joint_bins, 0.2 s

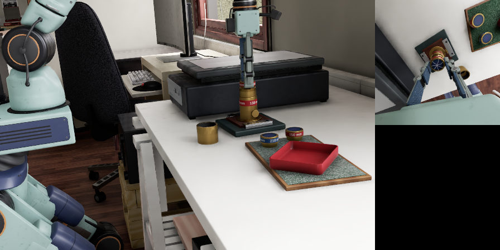R joints 15 35 17 84 -11 63 20, 582 -32 881, -1 0 -100, -27 -96 1, 42. Torso joints 245. Base. Camera 39 -1205 1110, 28 92 -26, 95 -31 -7

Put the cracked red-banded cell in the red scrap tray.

131 126 128 125 129 133 124 71 128 128 128 128
